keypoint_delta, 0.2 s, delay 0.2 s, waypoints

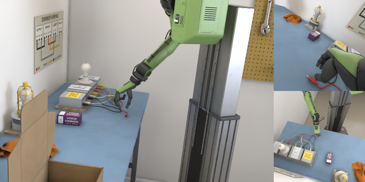R -17 643 1778, 5 99 -13, -99 3 -11, 22, tips 14 28 124, 24 65 126, 7 65 126, -10 40 66. Base. Camera 701, 3 30 95, 100 -9 0

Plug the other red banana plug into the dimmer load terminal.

R499500499501499500501499501t500500500i500500499m500500499r500499499 B500500453
